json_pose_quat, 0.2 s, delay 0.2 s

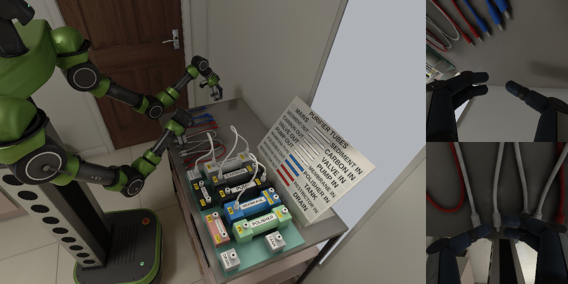R 432 215 873, -1 2 -100, 36 -93 -2, 17, tips 0 -17 128, 12 17 130, -12 17 129. L 679 464 958, 36 -49 -80, 44 84 -32, 26, tips 0 22 129, 12 -21 131, -12 -21 131. Base. Camera 491 -695 1757, 9 71 -70, 99 -12 1
{"right": {"position": [0.432, 0.215, 0.873], "rotation": [0.010, -0.983, -0.182, 0.002], "gripper": 0.017, "thumb": [0.000, -0.017, 0.128], "index": [0.012, 0.017, 0.130], "middle": [-0.012, 0.017, 0.129]}, "left": {"position": [0.679, 0.464, 0.958], "rotation": [0.235, 0.180, 0.930, -0.217], "gripper": 0.026, "thumb": [0.000, 0.022, 0.129], "index": [0.012, -0.021, 0.131], "middle": [-0.012, -0.021, 0.131]}, "base": [0.000, 0.000, 0.000]}

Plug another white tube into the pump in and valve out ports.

{"right": {"position": [0.435, 0.216, 0.848], "rotation": [0.009, -0.983, -0.182, 0.002], "gripper": 0.022, "thumb": [0.000, -0.020, 0.130], "index": [0.012, 0.019, 0.131], "middle": [-0.012, 0.019, 0.130]}, "left": {"thumb": [0.000, 0.022, 0.130]}, "base": [0.000, 0.000, 0.001]}
